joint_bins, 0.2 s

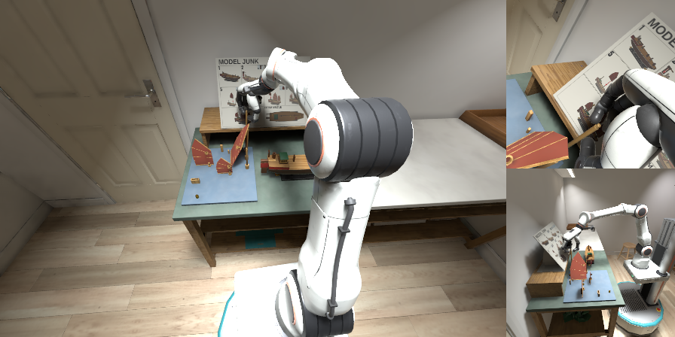R joints 2 15 87 16 51 -57, 728 73 214, 8 7 -99, 89 43 10, 13, tips 24 42 154, 25 92 157, 9 62 105, -14 57 94, -30 56 84. Torso joints 382. Base. Head -8 47. Camera 21 145 648, 67 -10 -73, -14 -99 0

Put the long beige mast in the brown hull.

128 128 128 128 128 128 22 128 129 127 128 127 128 128 128 128 128 128 128 128 128 128 128 128 128 128 128 128
